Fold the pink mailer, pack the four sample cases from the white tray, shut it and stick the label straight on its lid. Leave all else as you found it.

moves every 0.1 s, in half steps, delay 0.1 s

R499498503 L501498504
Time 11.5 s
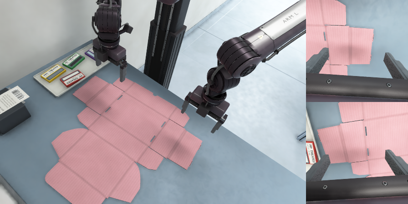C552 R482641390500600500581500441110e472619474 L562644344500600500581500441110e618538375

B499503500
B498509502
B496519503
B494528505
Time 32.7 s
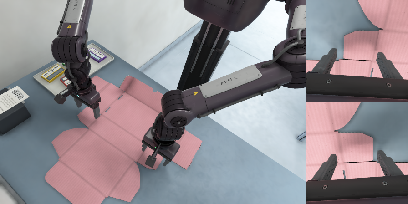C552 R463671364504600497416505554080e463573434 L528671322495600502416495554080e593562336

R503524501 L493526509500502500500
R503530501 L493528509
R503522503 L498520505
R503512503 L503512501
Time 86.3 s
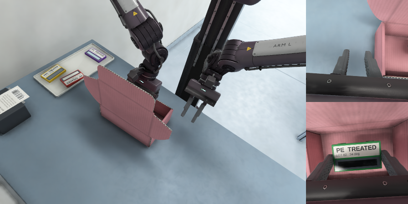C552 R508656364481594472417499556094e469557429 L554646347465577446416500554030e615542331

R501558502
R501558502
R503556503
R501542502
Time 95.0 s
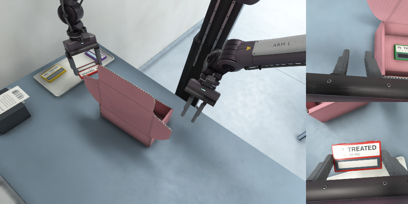C552 R462650399521594473422500438094e455534474 L554646347465577446416500554030e615542331

R603480439500546500500e496510455
R599490434500558500500
R588500432500568500500
R580512433500574500500
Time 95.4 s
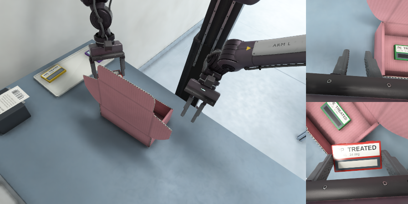C552 R484646386511594468405500468094e454537466 L554646347465577446416500554030e615542331

R572516435498574501500
R567518439498574501500
R566520442500576500500
R562518448500572500500
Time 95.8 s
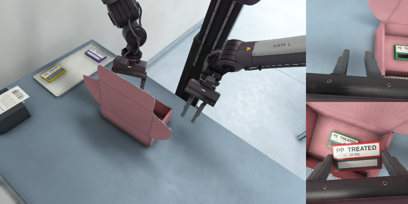C552 R500649371492594467403500524094e459548444 L554646347465577446416500554030e615542331

R540508469500544500500
R514500491
hold
hold
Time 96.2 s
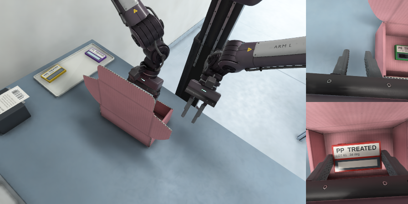C552 R509652363481594472417500555094e469557430 L554646347465577446416500554030e615542331

hold
hold
R501500502500502500500
hold
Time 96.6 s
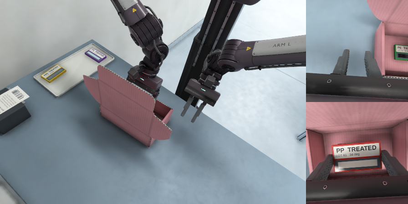C552 R509652364482594472416500555094e469557430 L554646347465577446416500554030e615542331

R499500503
hold
hold
hold
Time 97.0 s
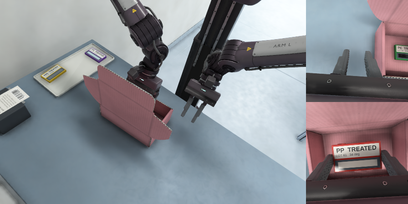C552 R508652364481594472417500556094e469557430 L554646347465577446416500554030e615542331

R501532502e508506493
R501566502
R503576501
R503572501
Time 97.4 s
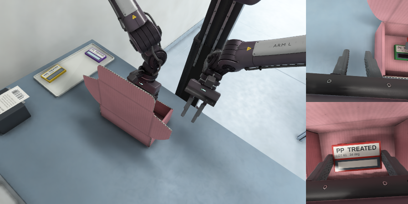C552 R508660364481594472417500556094e470559429 L554646347465577446416500554030e615542331

R501552502
R501528502498498501500
R501514502
R501510504
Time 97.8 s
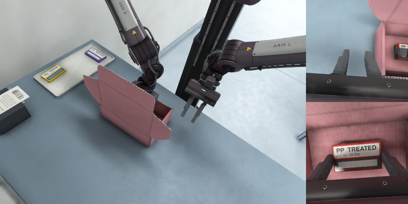C552 R508672363481594472417500555094e474564428 L554646347465577446416500554030e615542331

hold
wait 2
R501498502500500500515
hold
hold
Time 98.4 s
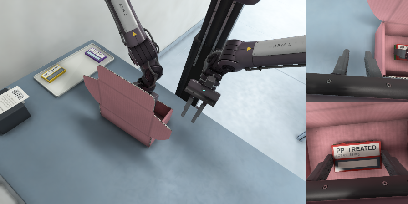C552 R508673364481594471417500555094e474564428 L554646347465577446416500554030e615542331

hold
hold
hold
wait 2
R501490502
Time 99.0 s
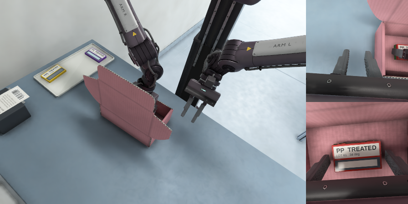C552 R508673364481594471417500555109e474564428 L554646347465577446416500554030e615542331

R499446503500502500500
R492402507500508500500
R464402530500526500500e465466528
R437428555500548500500
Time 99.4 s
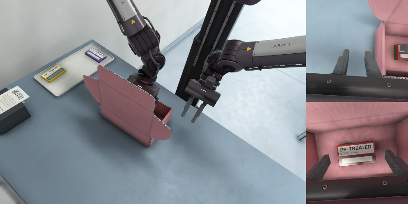C552 R507659365480594472419501559109e470561431 L554646347465577446416500554030e615542331

R416460573501566502500
R405486584503574501500
R402498587502576499500
R402502587500576500500
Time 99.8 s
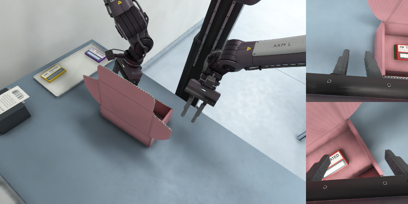C552 R488652381469594485458500591109e464558442 L554646347465577446416500554030e615542331

R403502584501576502500e484486549
R402502582503572501500
R399504573501564502500
R394510566500556500500
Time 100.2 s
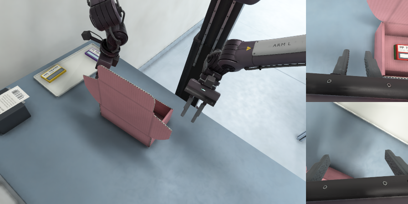C552 R466653399466594504513500599109e460555455 L554646347465577446416500554030e615542331

R390514555500544500500
R387518545500534500500
R387520535500526500500
R387524528501520502500
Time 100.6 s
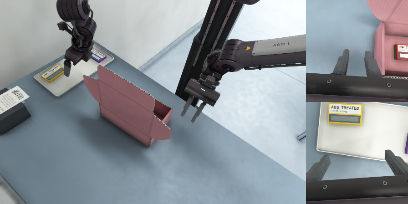C552 R440657410470594515544500590109e458552463 L553646347465577446416500554030e615542331

R386524525501516502500
R395522521500512500500
R436512512498506501500
R482500504499502503500
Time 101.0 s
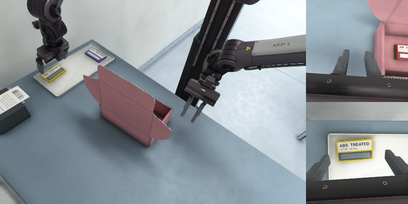C552 R416662415472594519554499584109e459554460 L553646347465577446416500554030e615542331

hold
hold
hold
hold
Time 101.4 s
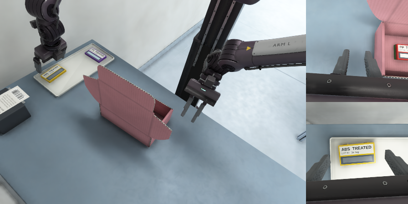C552 R415662415471594518554500584109e459554460 L554646347465577446416500554030e615542331

hold
R504498499
hold
hold
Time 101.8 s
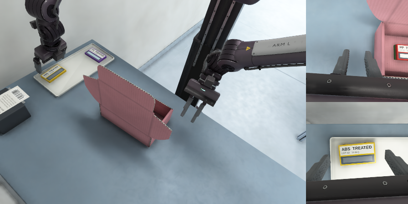C552 R415662415471594518554500584109e459554459 L553646347465577446416500554030e615542331

hold
R505516502
R505534502
R504540501
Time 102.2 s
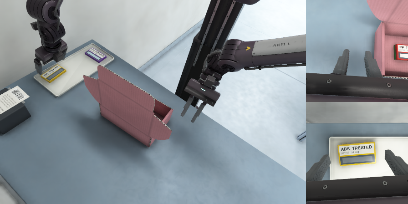C552 R416665415471594519554500584109e459555459 L554646347465577446416500554030e615542331

R504536499500500500500
R504530501
R503522503
R503516501
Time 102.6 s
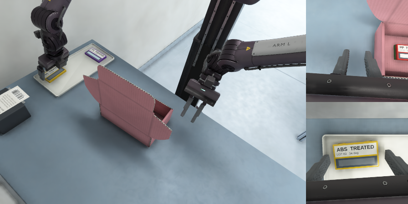C552 R416673415471594519554500584109e462560454 L553646347465577446416500554030e615542331

R504514501
hold
R503500501
hold
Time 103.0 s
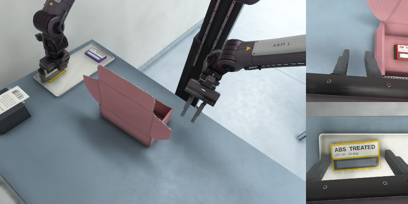C552 R416676415471594519554500584109e463562453 L554646347465577446416500554030e615542331

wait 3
R503496503
hold
R503496501
R503496501
hold
hold
R503496501500500500460
R503496501500500500460
R503498501500500500460
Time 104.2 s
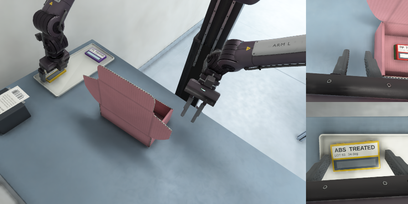C552 R416676415471594519554500584109e463561453 L554646347465577446416500554030e615542331

hold
R504498501500500500460
R504496501500500500490
R503496501500500500490
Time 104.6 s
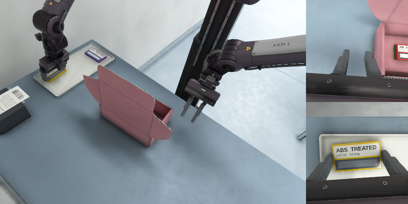C552 R416676415472594519554500584094e463561453 L554646347465577446416500554030e615542331

R503498501500500500490
R503498501e500498487
hold
hold
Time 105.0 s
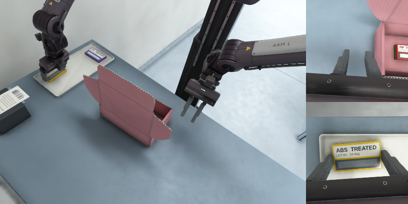C552 R416676415472594519554500584094e463561452 L554646347465577446416500554030e615542331

hold
R503490501
R504480501
R510452498500498500500
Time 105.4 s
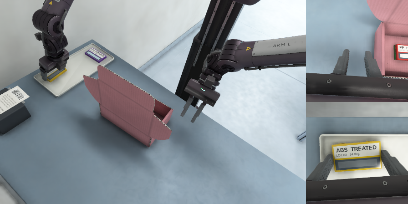C552 R416675415472594519554500584094e463560453 L553646347465577446416500554030e615542331

R525418497500492500500
R552410496500482500500
R586432492500468500500
R610454487500458500500
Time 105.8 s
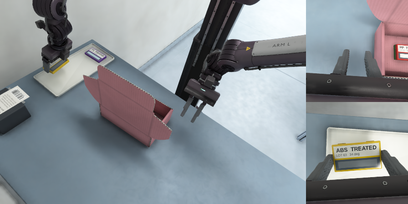C552 R424659414470594515545500589094e458552463 L553646347465577446416500554030e615542331

R619464487500456500500
R619468482502456499500
R618470478502454499500
R617474470500452500500e500502483
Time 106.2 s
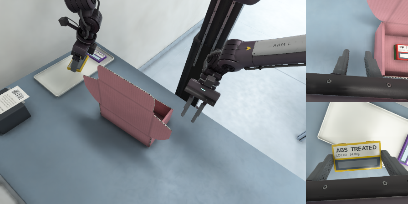C552 R449651410466594504513500599094e457548471 L554646347465577446416500554030e615542331

R615480460500450500500e500508466
R613484448500450500500
R607490438500448500500
R600498425500448500500
